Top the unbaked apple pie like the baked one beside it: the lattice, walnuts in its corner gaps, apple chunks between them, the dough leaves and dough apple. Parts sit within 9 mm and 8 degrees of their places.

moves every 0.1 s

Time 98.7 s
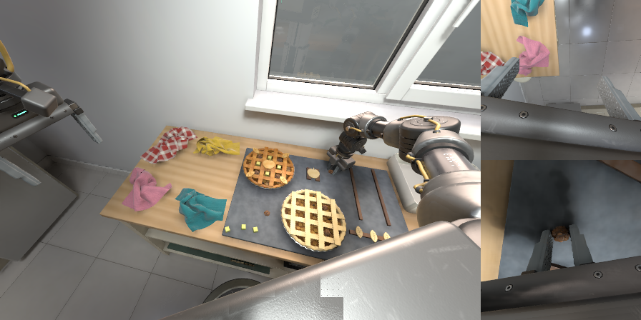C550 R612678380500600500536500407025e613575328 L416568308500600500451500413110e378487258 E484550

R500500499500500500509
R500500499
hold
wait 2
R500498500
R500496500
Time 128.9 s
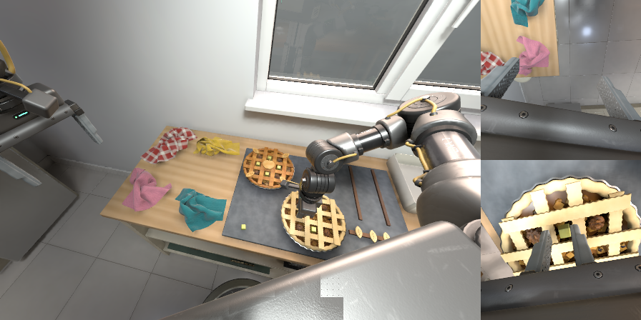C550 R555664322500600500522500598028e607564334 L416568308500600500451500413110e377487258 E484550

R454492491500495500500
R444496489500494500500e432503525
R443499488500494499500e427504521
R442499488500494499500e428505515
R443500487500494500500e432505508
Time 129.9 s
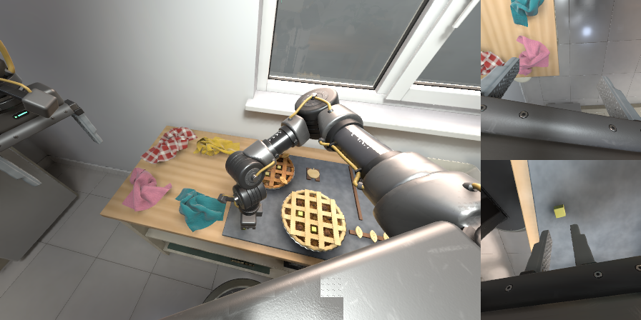C550 R506664313500600500503500600028e549568345 L416568308500600500451500413110e378487258 E484550

R494507498
hold
R500501500
hold
hold
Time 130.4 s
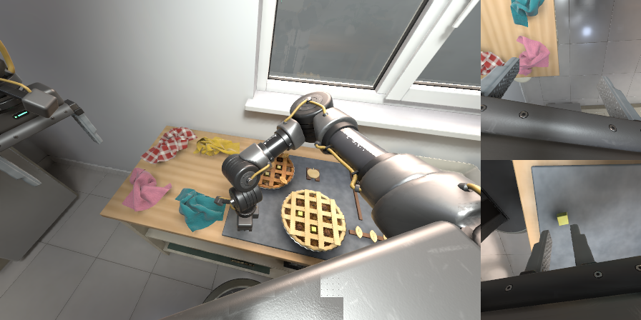C550 R504666312500600500502500600028e547570345 L416568308500600500451500413110e378487258 E484550

R500504502
R500509503
R500516503
R500520501
R500519501
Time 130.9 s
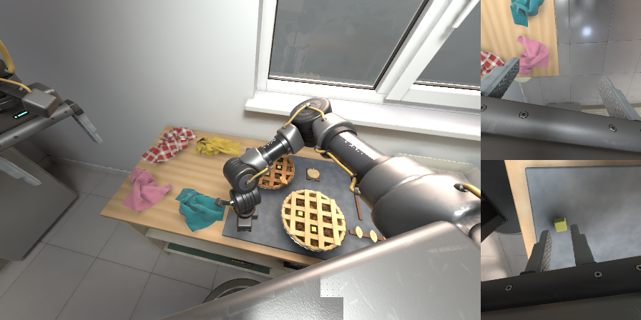C550 R504671313500600500502500600028e548575344 L416568308500600500451500413110e378487258 E484550

R500514500
R500510500
R500507500500500500497
R500505500
hold
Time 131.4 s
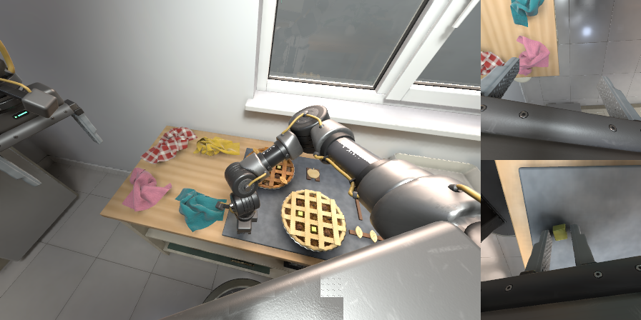C550 R504677313500600500502500600026e548579342 L416568308500600500451500413110e378487258 E484550

R500501500
R500500500500500500497
hold
R500500500500500500497
hold
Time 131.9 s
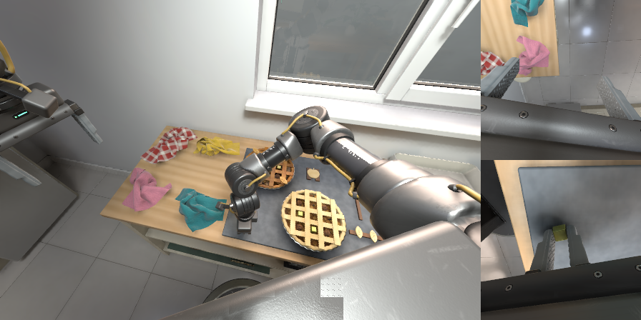C550 R504677313500600500502500600019e548579342 L416568308500600500451500413110e378487258 E484550

R500500500500500500497
hold
R500499499500500500497
R500498499
R500496500
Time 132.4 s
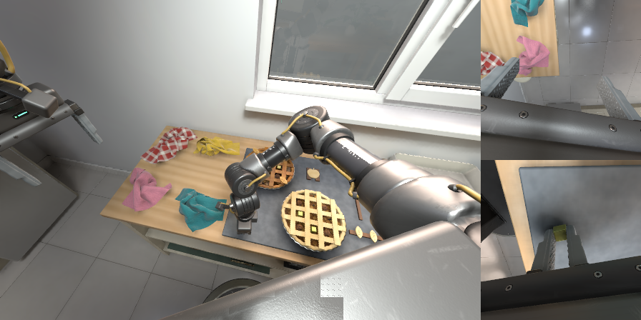C550 R504677313500600500502500600017e548579342 L416568308500600500451500413110e378487258 E484550

R500491500
R501486500
R501480500
R500477500
R500480500
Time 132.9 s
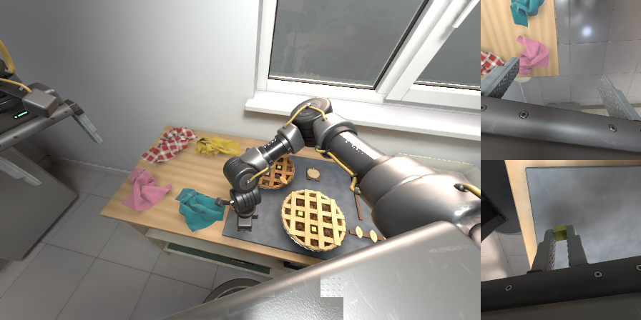C550 R504669313500600500502500600017e548573344 L416568308500600500451500413110e378487258 E484550

R500487500
R500494500
hold
hold
hold
R503496501
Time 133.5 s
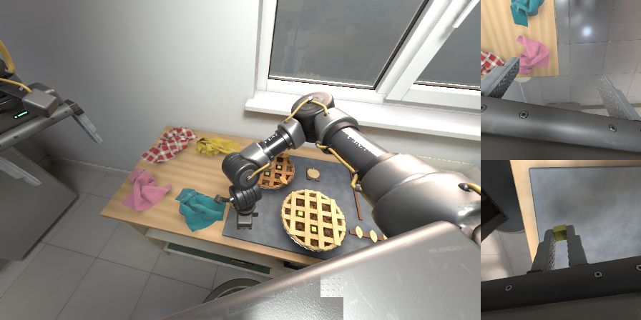C550 R504665313500600500502500600017e548570345 L416568308500600500451500413110e378487258 E484550

R508492502
R519491505500502500500e520489505
R531493508500503500500e534489506
R545495513500504500500e549492503
R554498515500504500500e562493500
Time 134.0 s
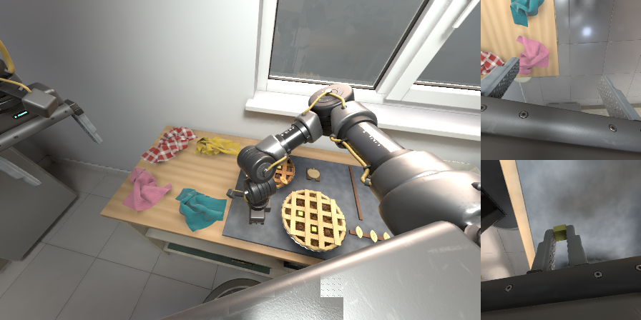C550 R516661317500600500506500600017e562566346 L416568308500600500451500413110e378487258 E484550

R560499517500505500500e572493495
R561500516500505500500e574493489
R559500516500505500500e571492483
R559500516500505500500e569491477
R560500517500506500500
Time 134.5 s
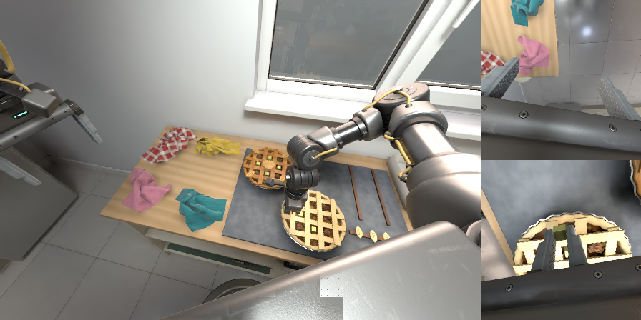C550 R547661325500600500515500599017e599562339 L416568308500600500451500413110e378487258 E484550

R559501517500505499500
R553504515500505499500
R545508512500504500500
R530511508
R516513504500501500500
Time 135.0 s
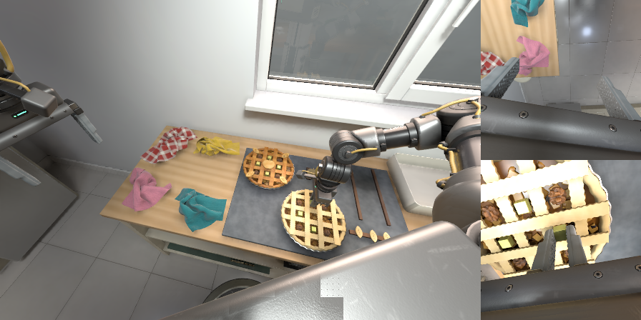C550 R573664332500600500522500598017e622560324 L416568308500600500451500413110e377487258 E484550

R505511502
R501509501
R499506500
R500504499500500500507
hold
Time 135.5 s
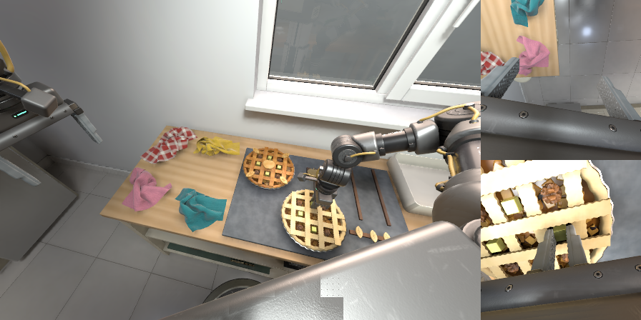C550 R574669332500600500523500597017e623563323 L416568308500600500451500413110e378487258 E484550

R500500500
hold
hold
hold
R500496500500500500504
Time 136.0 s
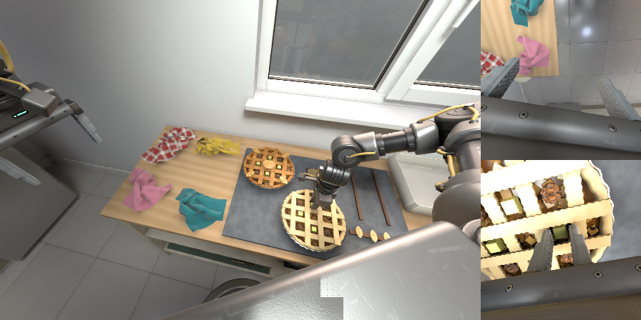C550 R574669332500600500523500597024e623563323 L416568308500600500451500413110e378487258 E484550

R501491499
R507485495500502500500e508489494
R515483490500503500500
R529486482500506500500
R541492474500508500500
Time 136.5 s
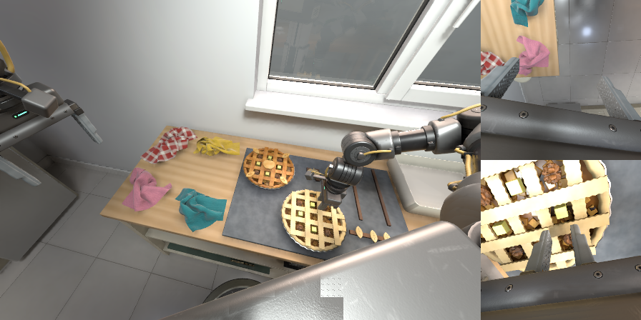C550 R581662328500600500527500596028e631558317 L416568308500600500451500413110e378487258 E484550

R548497469500509500500
R550499468500509500500
R550500467500510500500
R549500468500510500500
R549500468500510499500
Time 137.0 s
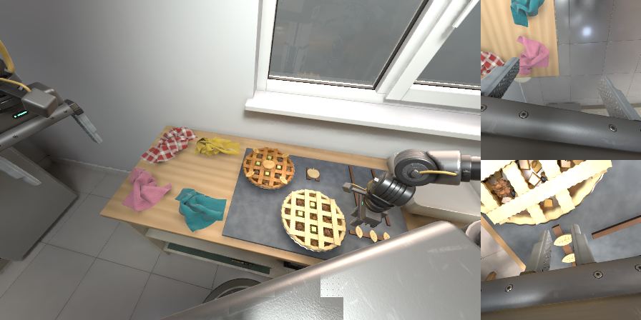C550 R606661311499600500544500590028e649556286 L416568308500600500451500413110e377487258 E484550

R550500468500510499500
R551500468500510500500
R551500468500510500500
R551500467500510500500
R549500469500510500500
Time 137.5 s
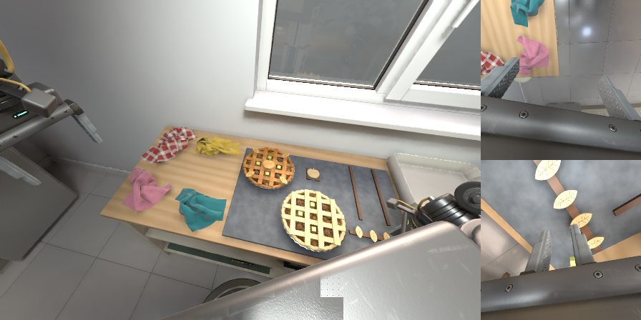C550 R632661294500600500559500581028e655550255 L416568308500600500451500413110e377487258 E484550

R546501470500509500500e499491459
R542503473500508500500e498496467
R533506479500506499500
R523508485500505499500
R513508492
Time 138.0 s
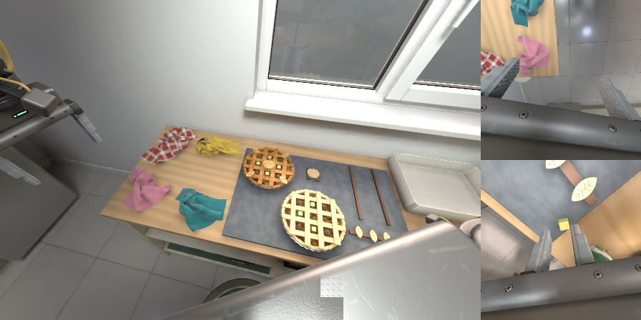C550 R652664282500600500569500572028e655548241 L416568308500600500451500413110e377487258 E484550

R506507497
hold
R500501500
R500500500
hold
hold
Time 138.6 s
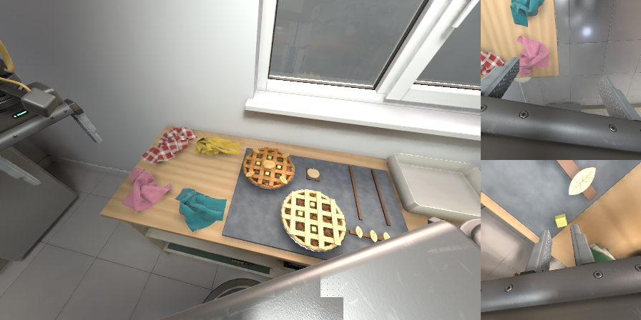C550 R654665281500600500570500571028e655548241 L416568308500600500451500413110e378487258 E484550

R500503500500499500500
R501508499500498500500
R501516499500498500500
R501521499500498500500e501512511 Le500500501
R500519500e500513510
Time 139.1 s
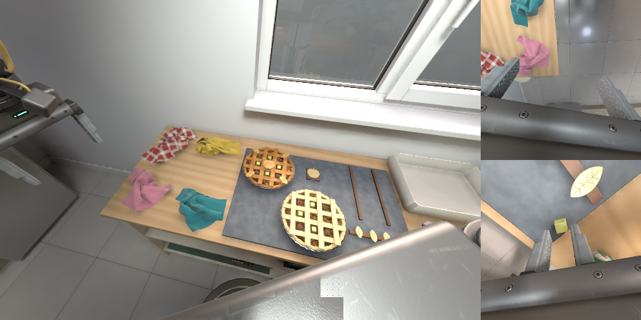C550 R654673280500600500568500574028e655551244 L416568308500600500451500413110e378487258 E484550

R500514500
R500509500
R500507500500500500497
R499504500
hold
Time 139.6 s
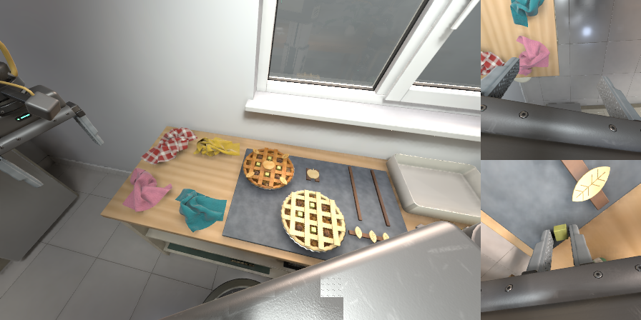C550 R654678280500600500568500574025e655555248 L416569308500600500451500413110e377488259 E484550

R500501500
R500501500500500500497
R500500500
R500499500500500500497
hold
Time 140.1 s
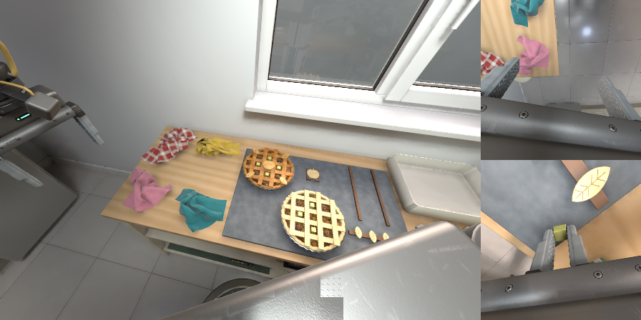C550 R654678280500600500568500574019e655555248 L416569308500600500451500413110e377488259 E484550

R500500500500500500497
hold
R500500500500501500497
hold
R500500500500500500500
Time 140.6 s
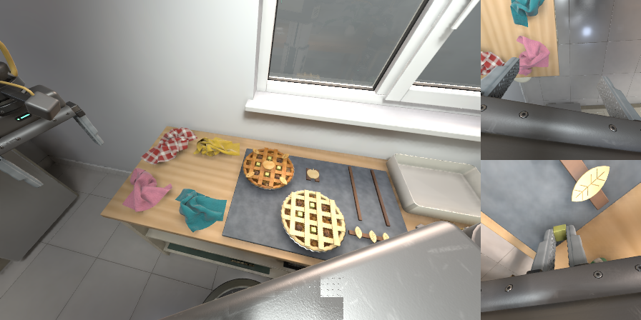C550 R654678280500600500568500573017e655555248 L416569308500600500451500413110e377488259 E484550

R500498500
R500496500
R500491500
R500486499
R499480499
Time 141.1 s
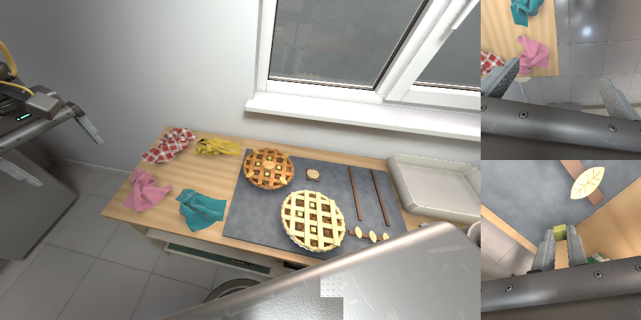C550 R654674280500600500568500573017e655553246 L416569308500600500451500413110e377488259 E484550

R500476499e499489485 Le500501500
R500480500e498492487
R500487500
R500494500
hold
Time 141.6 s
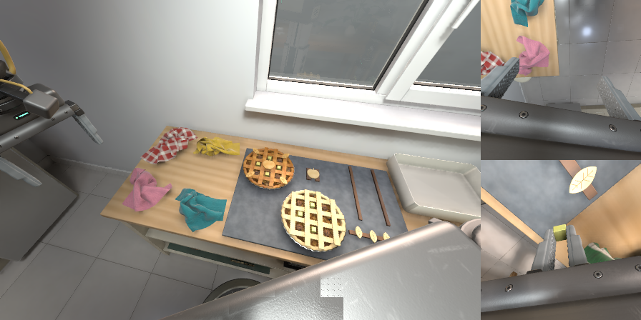C550 R654665280500600500568500573017e655548241 L416568308500600500451500413110e377488259 E484550

hold
hold
R497496501
R493493503500499500500
R484491508500496500500
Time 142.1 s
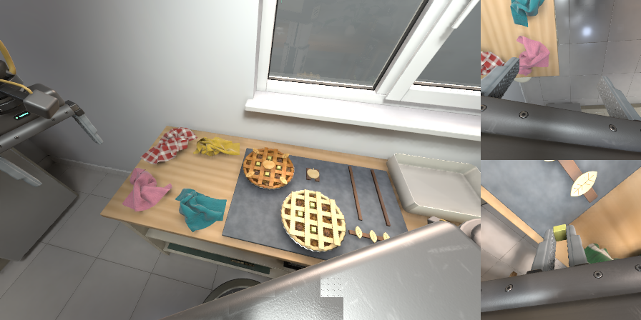C550 R652664281500600500567500574017e655548241 L416568308500600500451500413110e377488259 E484550

R474492513500494500500
R463495520500492500500
R455498524500491500500e502508529
R449499527500490500500e500511538
R448499527500489500500e499511546
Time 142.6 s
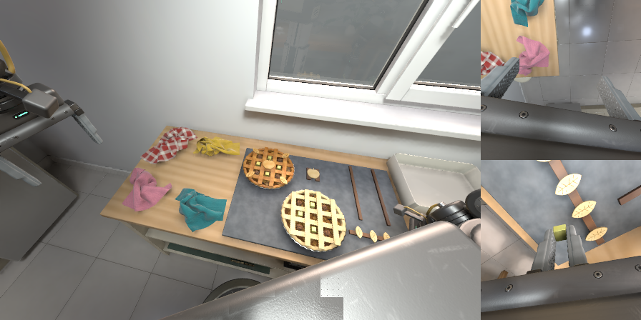C550 R630661293500600500554500584017e656549253 L416568308500600500451500413110e377487258 E484550

R447499527500489500500e495511554
R447500527500489500500e491512559
R447500527500489501500e486512563
R447500527500489501500
R448501526499489500500
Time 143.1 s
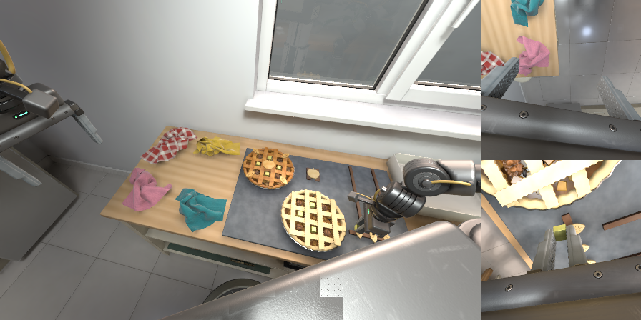C550 R603662307500600500536500593017e650556284 L416568308500600500451500413110e377487258 E484550

R449501526500489500500
R455504522500491500500
R464508518500493500500e471508545
R478511512500495500500
R489512506
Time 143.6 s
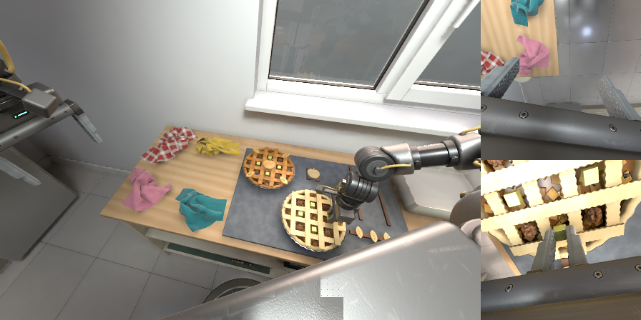C550 R584665317500600500523500597017e636561310 L416568308500600500451500413110e378487258 E484550

R496511501
R500508500
R501505499
R500504500500499500507
hold
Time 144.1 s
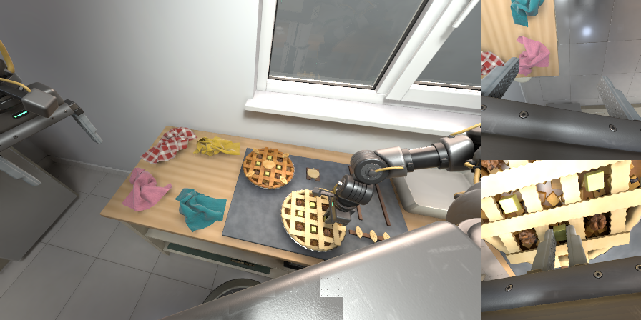C550 R584669317500600500522500597017e634563312 L416568308500600500451500413110e377487258 E484550

hold
hold
hold
hold
R500495499500501500509
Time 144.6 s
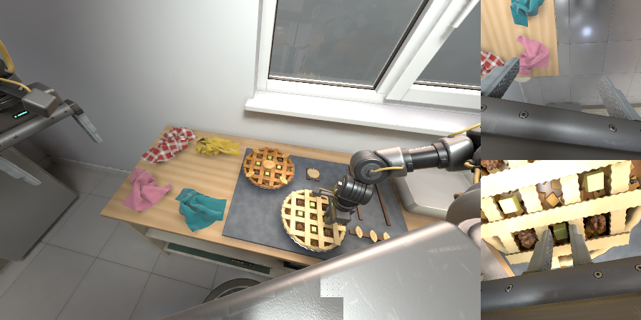C550 R584669317500600500522500597030e634563312 L416568308500600500451500413110e377487258 E484550

R501490499
R507485498500505500500
R516483495500511500500
R529486492500519500500
R540493488500526500500
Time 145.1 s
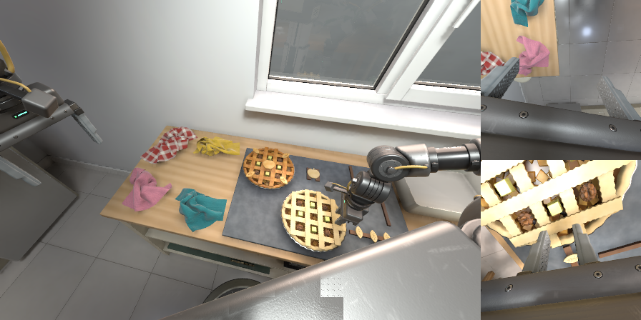C550 R593662314500600500542500591033e641559303 L416568308500600500451500413110e378487258 E484550

R546497486500531500500
R548499485500532500500
R549500486500532500500
R549500487500533500500
R548500487500533500500
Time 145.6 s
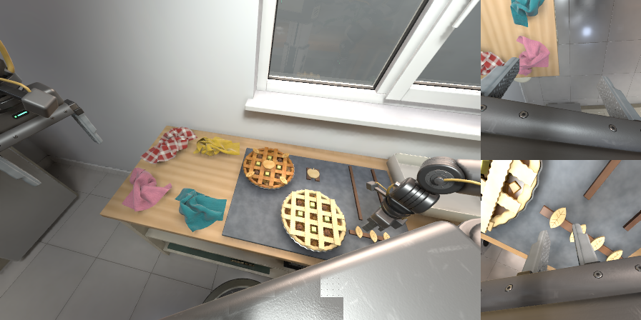C550 R618661307499600500586501551033e652554277 L416568308500600500451500413110e377487258 E484550

R548500486500532500500e509494455
R548500485500532499500e508496458
R548501485500532499500
R545502486500530500500
R541503488500528500500
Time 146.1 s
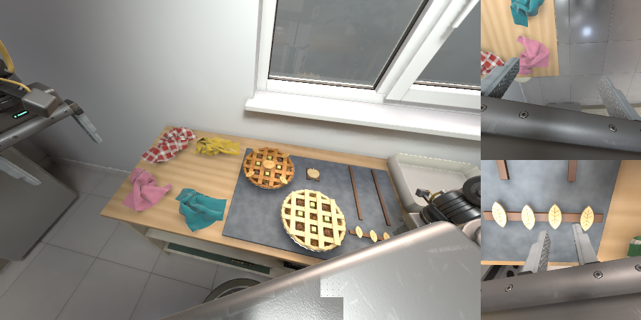C550 R642662300499600500600501497033e655551257 L416568308500600500451500413110e377487258 E484550

R532505491500522499500
R524508493500516499500
R514508497500509500500e499504498
R506507499500504500500
R502504500
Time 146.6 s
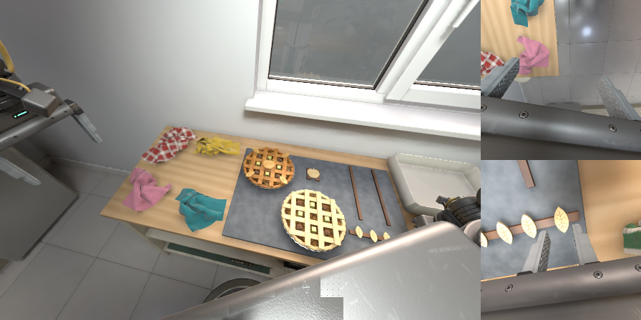C550 R651665297499600500597500476033e656552254 L416568308500600500451500413110e377487258 E484550

hold
hold
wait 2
R500506500
R500513500500499500500
R500519500
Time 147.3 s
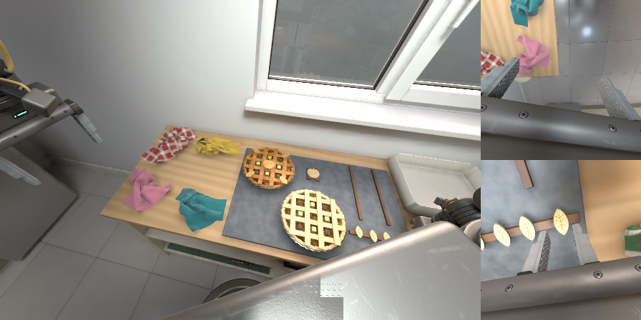C550 R651668297500600500597500476033e656552257 L416568308500600500451500413110e377487258 E484550

R500522500e498502522
R500518500e498501522
R500512500500500500497e498499516
R500507499e499499510
R500504499e499498507
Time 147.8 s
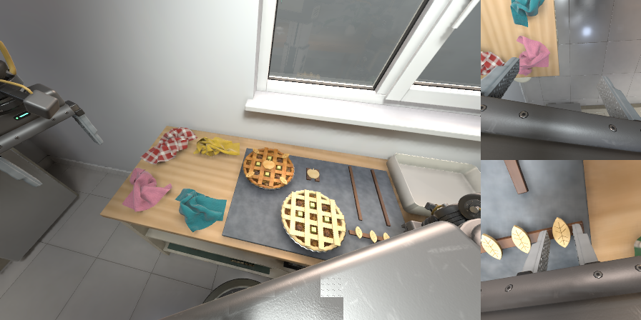C550 R651677297500600500597500477030e655553266 L416568308500600500451500413110e377488258 E484550

hold
hold
hold
R500500500500500500497
hold
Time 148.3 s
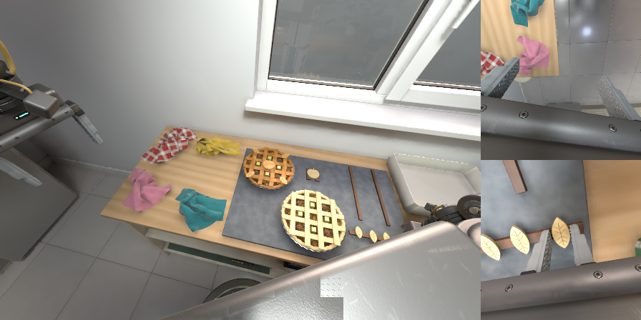C550 R651677297500600500597500477027e655553267 L416568308500600500451500413110e377488258 E484550

R500500500500500500497
hold
R500500500500499500497
hold
R500499500
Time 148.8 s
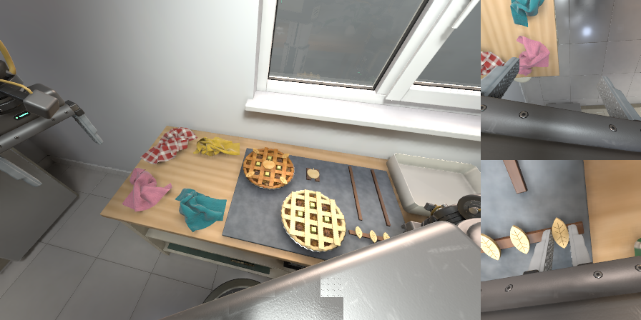C550 R652677297500600500597500478022e655553267 L416568308500600500451500413110e377488258 E484550

R500496500500501500497
R500490499e502494493
R500481500e502489488 Le500501500
R500478499500500500497
R500480500
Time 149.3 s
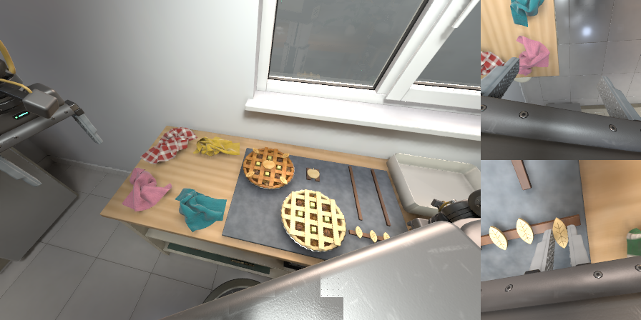C550 R652669297500600500597500477020e655549262 L416568308500600500451500413110e377488258 E484550

R499487500
hold
R500499500
R500500500500500500497
hold
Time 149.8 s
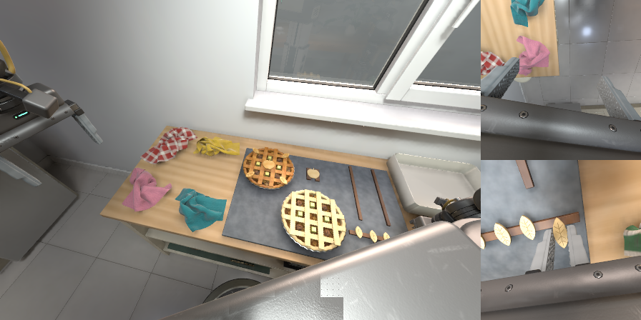C550 R651667297500600500597500477019e655548259 L416568308500600500451500413110e377487258 E484550

R499498500
R498493501
R491490505500503500500
R482488512500507500500
R470490519500512500500
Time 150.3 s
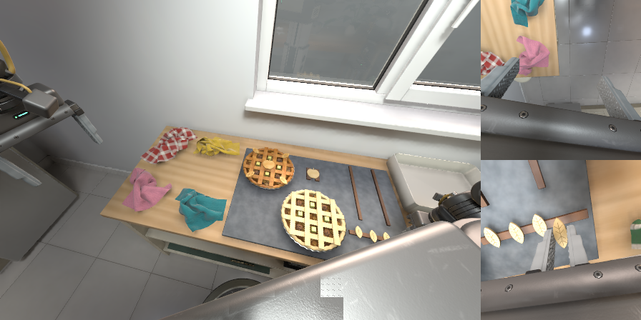C550 R646663300500600500595500470018e655548259 L416568308500600500451500413110e377488259 E484550

R459493526500516500500
R452497531500518500500
R450499532500519500500
R448500532500520500500
R449500532500520500500
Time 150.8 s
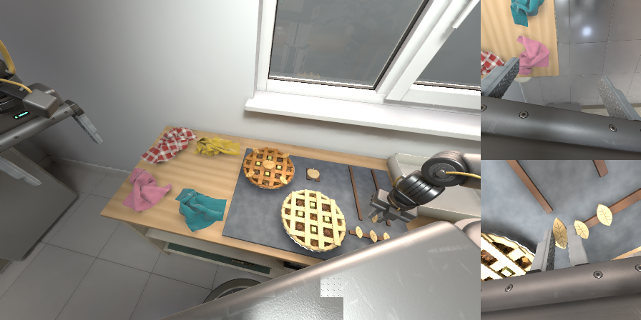C550 R621661316500600500580500440018e652553277 L416568308500600500451500413110e377487258 E484550

R449500532500520500500
R449500532500520501500
R452502530500519500500
R459504526499516500500e474509545
R470507519500512500500
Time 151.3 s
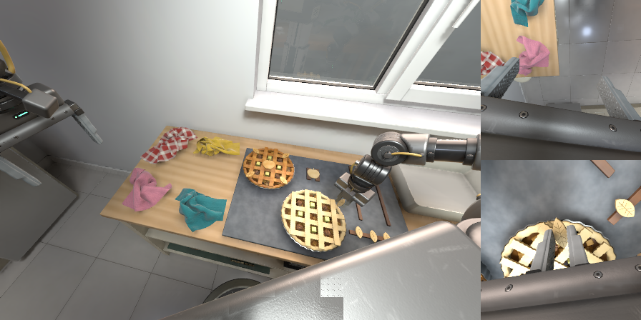C550 R597663332500600500557500418018e641559302 L416568308500600500451500413110e377487258 E484550

R481509512500508500500
R492511504500504500500
R498509501
R500507500
R500504500
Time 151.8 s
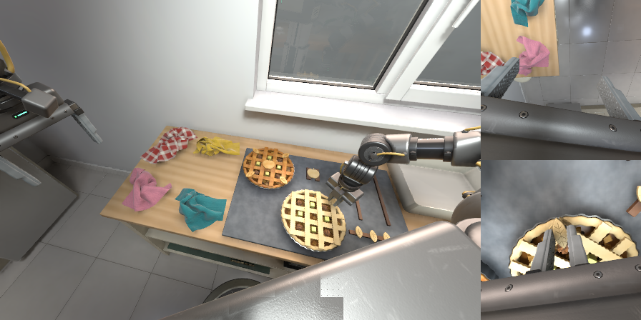C550 R594667334500600500553500415018e636562309 L416568308500600500451500413110e377487258 E484550

R500502500500500500511
hold
hold
R500500500
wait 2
R500496499500500500503
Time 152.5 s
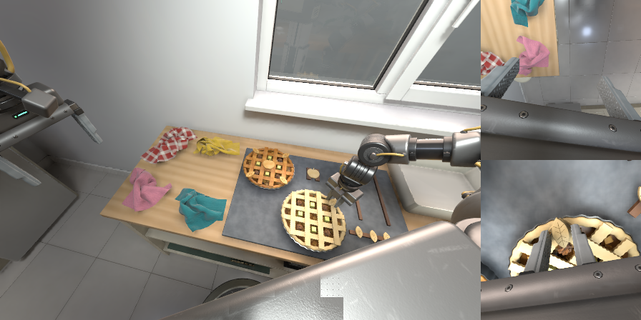C550 R594668334500600500553500415029e636562309 L416568308500600500451500413110e377487258 E484550

R501491498500499500500
R507487495500496500500
R515486489500493500500
R527490480500487500500
R537494472500481500500
